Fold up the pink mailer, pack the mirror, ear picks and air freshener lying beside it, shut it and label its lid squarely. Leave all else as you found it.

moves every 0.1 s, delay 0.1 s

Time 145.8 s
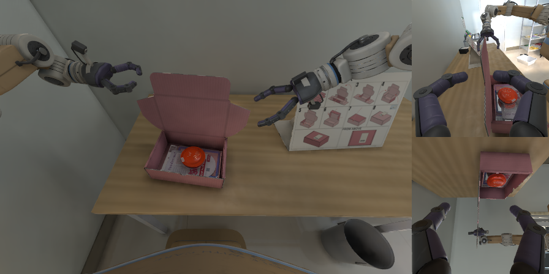C549 R545569343426567510486499401105t500439646i500560646e625517283 L454552355600507497496510401039t500528630i500472630e397535298 E500549

R500499498
hold
R498501499t500512500i500487500 L509499497t500495500i500505500
R495503499501500500500 L524499494e503512502
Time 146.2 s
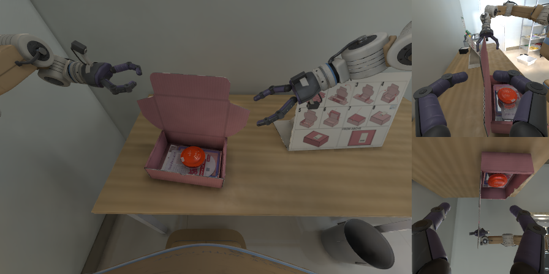C549 R545570343426567510486500401105t500439646i500560646e625517284 L454552355600507497496510401039t500528630i500473630e397535298 E500549

R494504498t500510500i500488500 L534499490501501500500i500505500e500522500
R493504498501500500500t500505500i500488494 L535499489t500498500i500505500e499528498
R493505498t500503500i500487490 L527498492501500500500t500498500i500505500e500522498
R493505498501500500500t500504500i500486485 Lt500498500i500505500
